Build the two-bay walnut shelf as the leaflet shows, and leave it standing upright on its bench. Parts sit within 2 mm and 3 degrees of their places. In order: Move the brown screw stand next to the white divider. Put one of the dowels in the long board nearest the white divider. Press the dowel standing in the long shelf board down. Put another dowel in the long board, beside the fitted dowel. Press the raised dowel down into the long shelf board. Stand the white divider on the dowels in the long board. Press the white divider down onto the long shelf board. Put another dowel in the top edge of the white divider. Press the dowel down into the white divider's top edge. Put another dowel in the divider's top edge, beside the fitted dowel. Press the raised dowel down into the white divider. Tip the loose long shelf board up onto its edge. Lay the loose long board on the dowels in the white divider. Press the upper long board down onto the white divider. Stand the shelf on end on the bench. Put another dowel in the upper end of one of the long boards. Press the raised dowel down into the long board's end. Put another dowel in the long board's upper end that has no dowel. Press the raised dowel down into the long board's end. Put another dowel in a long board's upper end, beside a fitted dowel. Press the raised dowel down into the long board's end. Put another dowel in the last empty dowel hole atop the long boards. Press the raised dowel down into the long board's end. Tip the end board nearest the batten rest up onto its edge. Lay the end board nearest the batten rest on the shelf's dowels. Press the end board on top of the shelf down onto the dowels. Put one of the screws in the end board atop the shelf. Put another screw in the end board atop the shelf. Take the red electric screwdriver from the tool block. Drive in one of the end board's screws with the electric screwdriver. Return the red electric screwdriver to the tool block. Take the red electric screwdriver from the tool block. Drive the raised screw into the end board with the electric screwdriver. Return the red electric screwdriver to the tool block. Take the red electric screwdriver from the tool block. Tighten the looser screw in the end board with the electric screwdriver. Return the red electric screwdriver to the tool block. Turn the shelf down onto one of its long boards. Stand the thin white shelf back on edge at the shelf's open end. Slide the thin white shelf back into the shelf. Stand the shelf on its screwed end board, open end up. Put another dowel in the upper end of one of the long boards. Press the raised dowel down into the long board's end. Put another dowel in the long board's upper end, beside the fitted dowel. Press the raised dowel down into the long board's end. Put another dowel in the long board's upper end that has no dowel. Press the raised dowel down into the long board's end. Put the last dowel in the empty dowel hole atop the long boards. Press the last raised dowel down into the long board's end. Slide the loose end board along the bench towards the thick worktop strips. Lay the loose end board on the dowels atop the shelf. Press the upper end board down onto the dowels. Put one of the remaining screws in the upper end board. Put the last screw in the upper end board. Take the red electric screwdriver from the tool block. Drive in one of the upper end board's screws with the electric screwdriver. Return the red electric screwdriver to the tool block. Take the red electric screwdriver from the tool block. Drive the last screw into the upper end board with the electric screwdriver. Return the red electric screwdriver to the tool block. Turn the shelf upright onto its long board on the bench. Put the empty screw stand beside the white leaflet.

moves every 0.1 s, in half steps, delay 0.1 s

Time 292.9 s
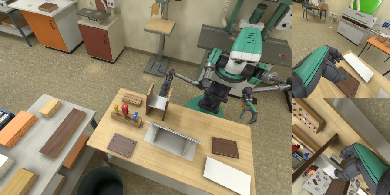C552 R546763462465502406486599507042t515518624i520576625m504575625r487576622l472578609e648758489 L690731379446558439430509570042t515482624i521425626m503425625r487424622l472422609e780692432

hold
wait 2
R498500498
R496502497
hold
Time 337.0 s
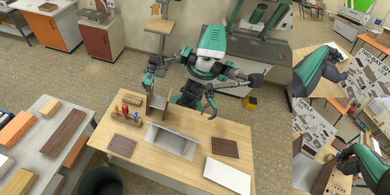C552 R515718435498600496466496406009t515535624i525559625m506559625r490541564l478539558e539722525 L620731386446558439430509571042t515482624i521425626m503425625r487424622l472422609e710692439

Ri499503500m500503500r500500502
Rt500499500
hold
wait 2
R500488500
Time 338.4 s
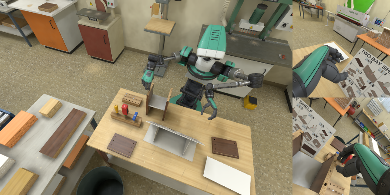C552 R514716438498600495466494406016t515532624i524563625m506562625r490541566l478539559e538722528 L620731386446558439430509571042t515482624i521425626m503425625r487424622l472422609e710692439

R496542499i500499501
R496544499i500498501
R494546499
R494546497
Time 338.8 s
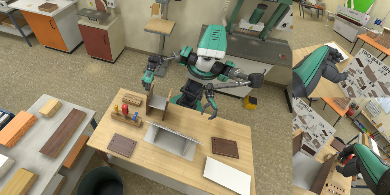C552 R515718439498600492466492406016t515531624i524563625m506562625r490541566l478539559e537724529 L620731387446557439430509571042t515482624i521425626m503425625r487424622l472422609e709692439

hold
hold
R492544499
R492546497
R494548497
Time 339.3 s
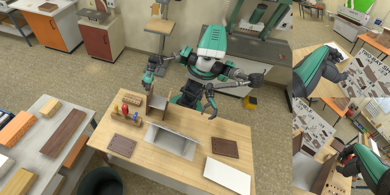C552 R514718438498600491466491406015t515531624i524562625m506562625r490541566l478539559e537724529 L620731387446557439430509571042t515482624i521425626m503425625r487424622l472422609e709692439

Ri500499501
R496548499
R496548501
R494548501
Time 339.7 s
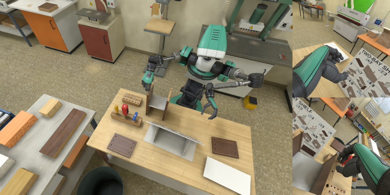C552 R515718438497600491466491407015t515531624i523562625m506562625r490541566l478539559e536725530 L620731387446557439430509571042t515482624i521425626m503425625r487424622l472422609e709692439

R492548501i500499501
R492548499
hold
R492550497
hold
Ri501499501
hold
Ri501500501
hold
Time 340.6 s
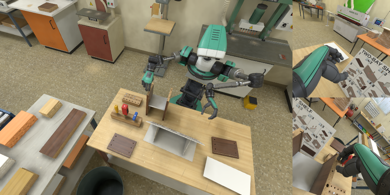C552 R514718438498600491466491407015t515532624i524561625m506562625r490541566l478539559e536725530 L620731387446557439430509571042t515482624i521425626m503425625r487424622l472422609e710692439

R492550497
hold
R494550497
R496552499i500501501
R496552501
R494552501
R492552499i500500501
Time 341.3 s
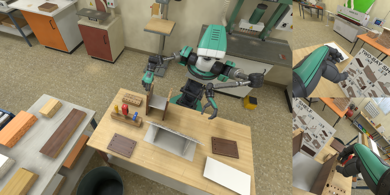C552 R515719439497600491466490407016t515531624i524562625m506562625r490541566l478539559e536725530 L620731387446557439430509571042t515482624i521425626m503425625r487424622l472422609e710692439

hold
R492552497
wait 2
R493552495
hold
R494552497
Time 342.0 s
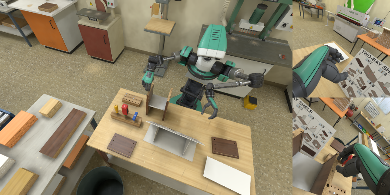C552 R515719438497600491466490407015t515531624i523561625m506562625r490541566l478539559e536725530 L620731387446557439430509571042t515482624i521425626m503425625r487424622l472422609e710692439

R494554499
hold
Ri501500501
R492554497
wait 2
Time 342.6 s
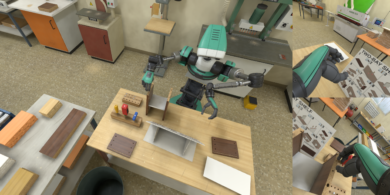C552 R515719438497600490466490407016t515531624i524562625m506562625r490541566l478539559e536725530 L620731387446557439430509571042t515482624i521425626m503425625r487424622l472422609e710692439

R494526499
R492504503
R474510515510508499500
R453528532506518499500i500499500
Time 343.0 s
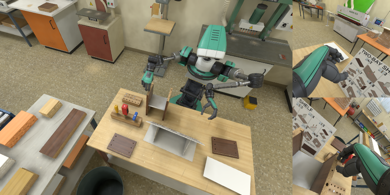C552 R513718439498600495464494407016t515531624i525564626m506562625r490541566l478539559e537724529 L620731386446558439430509571042t515482624i521425626m503425625r487424622l472422609e710692439

R437556548504524499500i499497500
R433572552502526498500i499499499
R433584550502526498500e480536560
R433584548502526500500
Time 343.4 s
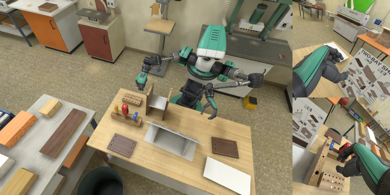C552 R499732450499600497447497415015t515532624i524561625m506562625r490541566l478539559e533731540 L619731386446557439430509571042t515482624i521425626m503425625r487424622l472422609e710692439

R433584548502526500500i500501500
R433582548502526498500
R433584550502526498500
R431584549502526498500
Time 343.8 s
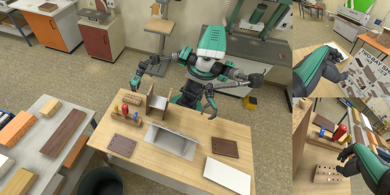C552 R485750460499600499432498427016t515531624i524562625m506562625r490541566l478539559e531737550 L620731386446558439430509571042t515482624i521425626m503425625r487424622l472422609e710692439

R431584549502526498500
R435582546502524498500
R449580538500520500500
R466574526500514500500
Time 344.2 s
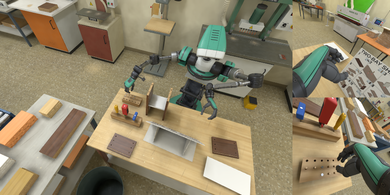C552 R471767470500600499420500439016t515531624i524562625m506562625r490541566l478539559e531742556 L620731386446558439430509571042t515482624i521425626m503425625r487424622l472422609e710692439

R482566514
R495556505
R500534500e501504508
R502512500
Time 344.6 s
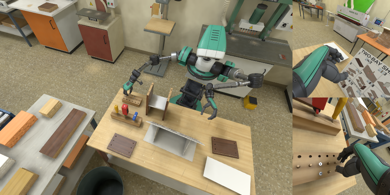C552 R469779472500600500419500441016t515531624i524562625m506562625r490541566l478539559e532745558 L620731386446558439430509571042t515482624i521425626m503425625r487424622l472422609e710692439

R500500500500502500500
hold
hold
R494512497
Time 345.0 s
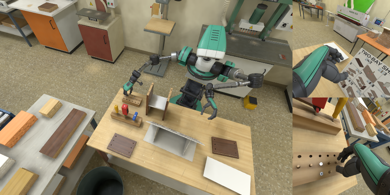C552 R469779472500600500418500442016t515531624i524562625m506562625r490541566l478539559e531745558 L620731386446558439430509571042t515482624i521425626m503425625r487424622l472422609e710692439

R489522492500500502500
R489528492
R495526493
R498522498
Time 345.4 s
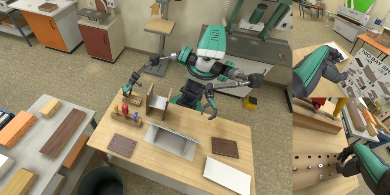C552 R467784470500600500418500442016t515531624i524562625m506562625r490541566l478539559e532746556 L620731386446558439430509571042t515482624i521425626m503425625r487424622l472422609e710692439

R500518500
R500510502
R500504500
hold
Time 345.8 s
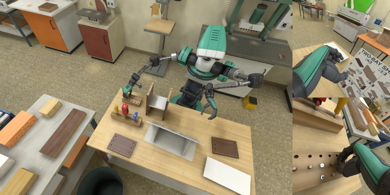C552 R467786470500600500418500442015t515532624i524562625m506562625r490541566l478539559e532747556 L620731386446558439430509571042t515482624i521425626m503425625r487424622l472422609e710692439

hold
R500500500
R500498500t500502500i500497500m500498500
Rt500505500i500495500m500496500
Ri500495500m500496500
Rt500504500i500495500m500496500
Rt500504500i500495500m500496500
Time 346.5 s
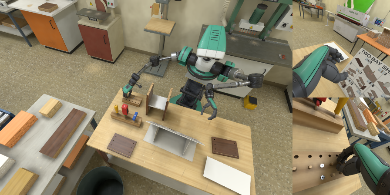C552 R467786470500600500418499442006t515536624i524556626m506558625r490541566l478539559e532747556 L620731386446558439430509571042t515482624i521425626m503425625r487424622l472422609e710692439

Rt500504500i500494500m500496500
Rt500504500m500495500
Rt500501500i500498499m500499500
Rt500504499i499498499m500499499r500500499l501500499
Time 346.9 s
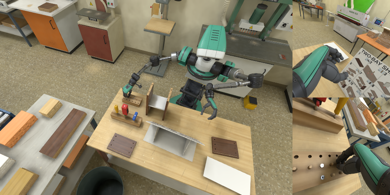C552 R467786470500600500418499442000t515538625i524552626m506554626r490541566l478539559e532747556 L620731386446558439430509571042t515482624i521425626m503425625r487424622l472422609e710692439

Ri499499499r500500497l501500498
Rt501506499i500497500m500497499
Rr500500497l500501498
hold
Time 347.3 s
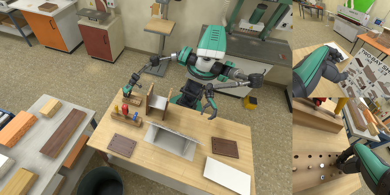C552 R467786470500600500418499442000t515540625i524551626m507555626r490540563l479539557e532747556 L620731386446558439430509571042t515482624i521425626m503425625r487424622l472422609e710692439

hold
hold
hold
hold
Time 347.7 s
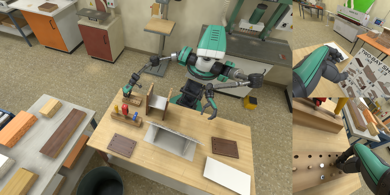C552 R467786470500600500418499442000t515540625i524550626m507555626r490540562l479540556e532747556 L620731386446558439430509571042t515482624i521425626m503425625r487424622l472422609e710692439

hold
hold
hold
hold
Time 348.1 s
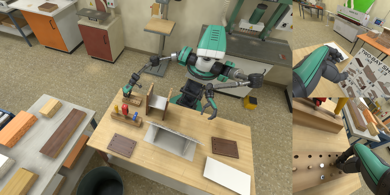C552 R467786470500600500418499442000t515540625i524550626m507555626r490540562l479540556e532747556 L620731386446558439430509571042t515482624i521425626m503425625r487424622l472422609e710692439

hold
hold
hold
hold
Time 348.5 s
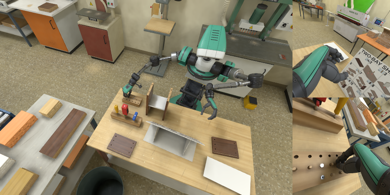C552 R467786470500600500418499442000t515540625i524550626m507555626r490540562l479540556e532747556 L620731386446558439430509571042t515482624i521425626m503425625r487424622l472422609e710692439

hold
hold
hold
hold
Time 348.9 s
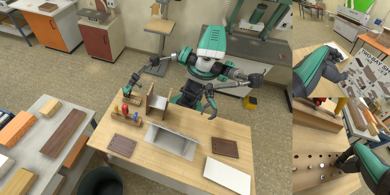C552 R467786470500600500418499442000t515540625i524550626m507555626r490540562l479540556e532747556 L620731386446558439430509571042t515482624i521425626m503425625r487424622l472422609e710692439

hold
hold
hold
hold
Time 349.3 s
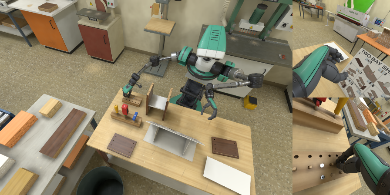C552 R467786470500600500418499442000t515540625i524550626m507555626r490540562l479540556e532747556 L620731386446558439430509571042t515482624i521425626m503425625r487424622l472422609e710692439

hold
hold
R500484500
R500466500
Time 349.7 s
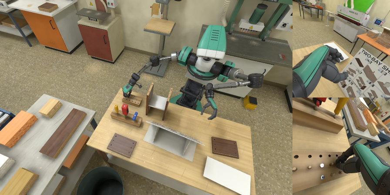C552 R467785470500600500418500442000t515540625i524550626m507555626r490540562l479540556e532747556 L620731386446558439430509571042t515482624i521425626m503425625r487424622l472422609e710692439

R500446500
R502432500502498500500
R504412499502494500500
R508398499500490500500
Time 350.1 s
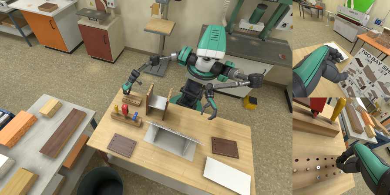C552 R467771470499600500419500441000t515540625i524550626m507555626r490540562l479540556e531743554 L620731386446558439430509571042t515482624i521425626m503425625r487424622l472422609e710692439

R510390497500488500500
R513388496500488500500e497456475
R513388496500488500500e500452472
R512388498500486500500e501450464
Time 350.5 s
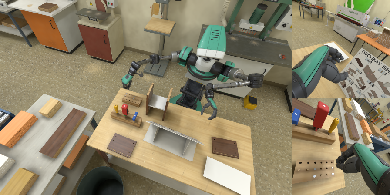C552 R470747469499600500425499434000t515540625i524550626m507555626r490540562l479540556e531734550 L620731386446558439430509571042t515482624i521425626m503425625r487424622l472422609e710692439

R515388496500486500500e505448462
R517390494500486500500e509442461
R523390493500486500500
R534394490500484500500
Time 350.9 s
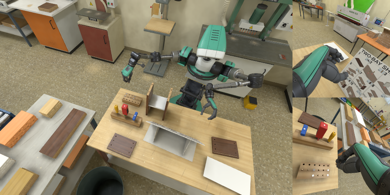C552 R473724468500600500432499426000t515540625i524550626m507555626r490540562l479540556e533722541 L619731386446558439430509571042t515482624i521425626m503425625r487424622l472422609e710692439

R552406485502480500500
R569420479502476500500
R586444473500472500500
R597466468500470500500
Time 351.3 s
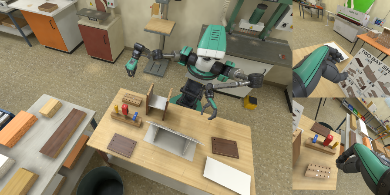C552 R487707463499600500446500416000t515540625i524550626m507555626r490540562l479540556e536714536 L620731386446558439430509571042t515482624i521425626m503425625r487424622l472422609e709692439

R601484467500470500500
R605494468500468500500e499516496
R607500468500468498500e499512492
R607500468500468498500
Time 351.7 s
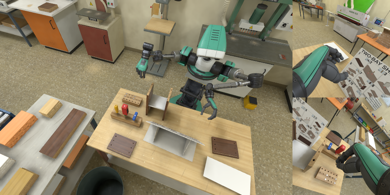C552 R509705457499600500467499406000t515540625i524550626m507555626r490540562l479540556e536717534 L620731386446558439430509571042t515482624i521425626m503425625r487424622l472422609e710692439

R607502466500468498500
R607500466500468498500
R607502466500468498500
R605502466500468498500
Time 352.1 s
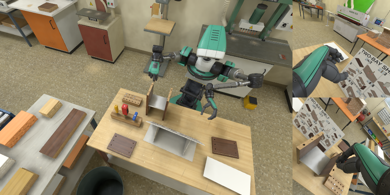C552 R532705449499600500490500401000t515540625i524550626m507555626r490540562l479540556e538719529 L620731386446558439430509571042t515482624i521425626m503425625r487424622l472422609e710692439

R605500468500468498500
R605500468500470498500
R595510470500472498500e518504468
R576520476500476500500e511508481
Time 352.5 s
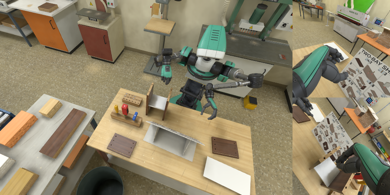C552 R554706442499600500512500401000t515540625i524550626m507555626r490540562l479540556e542720521 L620731386446558439430509571042t515482624i521425626m503425625r487424622l472422609e710692439

R544534488e501524494
R517542496498496498500e494536503
R502530500498498498500e493524507
hold
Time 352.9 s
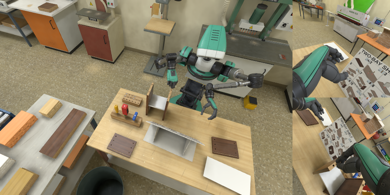C552 R560713440499600499518500402000t515540625i524550626m507555626r490540562l479540556e541725520 L619731386446558439430509571042t515482624i521425626m503425625r487424622l472422609e710692439

hold
hold
R501508504496500499500
R501518506494500497500
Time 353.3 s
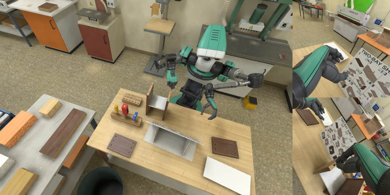C552 R560714441500600498518498402000t515540625i524550626m507555626r490540562l479540556e541726521 L620731386446558439430509571042t515482624i521425626m503425625r487424622l472422609e710692439

R499518504
R498512500498500500500
R500510498
R502508500
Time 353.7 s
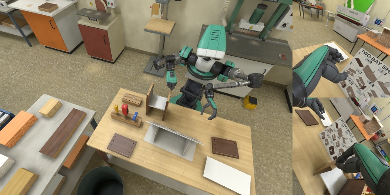C552 R560717441500600496518496402000t515540625i524550626m507555626r490540562l479540556e540729523 L620731386446558439430509571042t515482624i521425626m503425625r487424622l472422609e710692439

hold
R500504500
hold
hold
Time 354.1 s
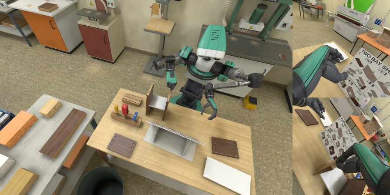C552 R560717441500600496518496402000t515540625i524550626m507554625r490540562l479540556e539729523 L620731386446558439430509571042t515482624i521425626m503425625r487424622l472422609e710692439

hold
Rt500504498i499499499l500500499
Rt500500499i500502500m500501500l500499500
Rt500495500i501508501m500505500r500500502l500499502
Rt500493500i501512501m500507500r500500504l501499503
Rt500493500i500511500m500507500r500500502
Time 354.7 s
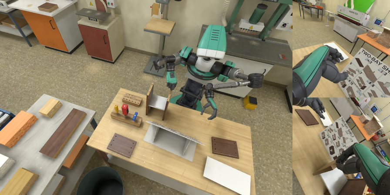C552 R560718441500600496518496402004t515537625i525554626m507557625r490540563l478539557e539730523 L620731386446558439430509571042t515482624i521425626m503425625r487424622l472422609e710692439

Ri499506499r500500502l500500502
Rt500498500i499502499l500500501
hold
hold
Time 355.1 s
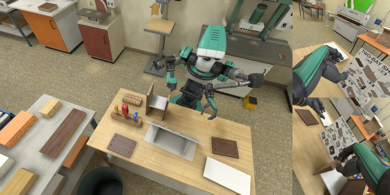C552 R560718441500600496518496402016t515531625i524562625m507562625r490540566l479539560e539730523 L620731386446558439430509571042t515482624i521425626m503425625r487424622l472422609e710692439

Rm500499500
R500494500
R500480502
R497470504
R490478511
R482496516
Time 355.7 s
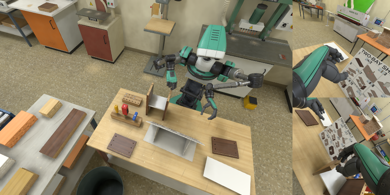C552 R559714441500600496518496402015t515531625i524562625m507562625r490540566l479539560e540727523 L620731386446558439430509571042t515482624i521425626m503425625r487424622l472422609e710692439

R486512512
R493522505
R498526500
R498532498
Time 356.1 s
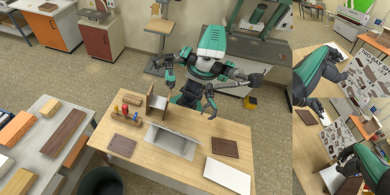C552 R557715443501600495518495402016t515531625i524563625m507561625r490540566l479539560e538729525 L620731386446558439430509571042t515482624i521425626m503425625r487424622l472422609e710692439

R498538498i500499501
R496540499
R496542499
R494542499
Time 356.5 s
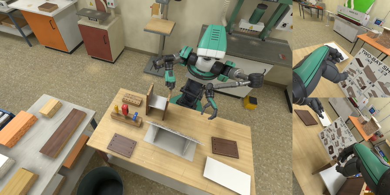C552 R557718443501600493518493402014t515531625i523560624m507561625r490540566l479539560e538732526 L620731386446557439430509571042t515482624i521425626m503425625r487424622l472422609e709692439

R494540499i501502502
Ri501503503
Ri501504503
Ri501505503
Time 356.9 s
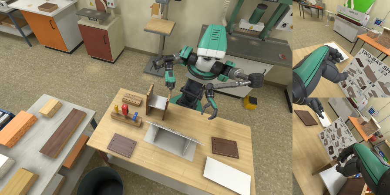C552 R557718443501600492518492402014t515531625i523559625m507561625r490540566l479539560e538732526 L620731387446557439430509571042t515482624i521425626m503425625r487424622l472422609e709692439

Ri501506502
R492540497i501506502
R493542495i502506502
R495544495
R496546497i501506502
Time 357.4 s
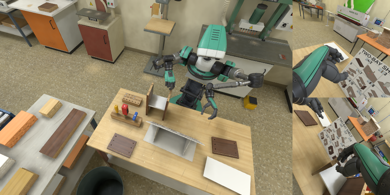C552 R557718443501600492518492402015t515531625i524560625m507561625r490540566l479539560e538732526 L620731387446557439430509571042t515482624i521425626m503425625r487424622l472422609e709692439

R496546497i501506502
R496546499
R496546499i502506502
R494546499i502506502
